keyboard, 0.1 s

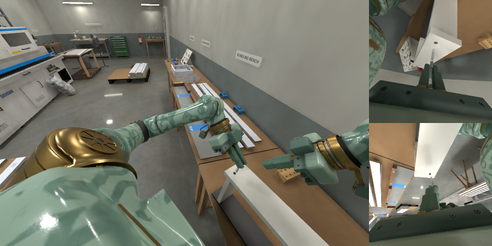R 241 313 198, -48 82 32, -56 0 -83, 0. L 185 357 232, 50 67 -55, 75 -2 66, 9. Base. Head 48 39. Camera 692, 0 63 78, 100 0 0

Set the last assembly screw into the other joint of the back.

L> f4 w1 x9
